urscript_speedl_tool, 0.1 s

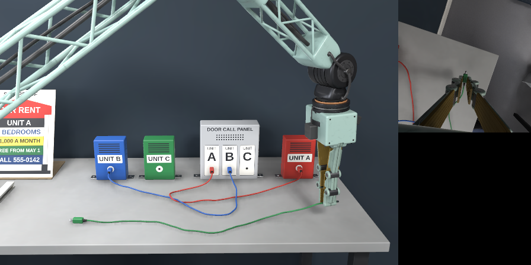R 338 506 1043, 6 100 1, 19 0 -98, 13. Base. Camera 584, 0 30 95, 100 0 0

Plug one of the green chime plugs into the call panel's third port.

speedl(in_tool([-0.075, -0.129, -0.033, 0.04, -0.01, -0.74]), a=5)
rq_move(255)
set_base([0.000, 0.000, 0.00])
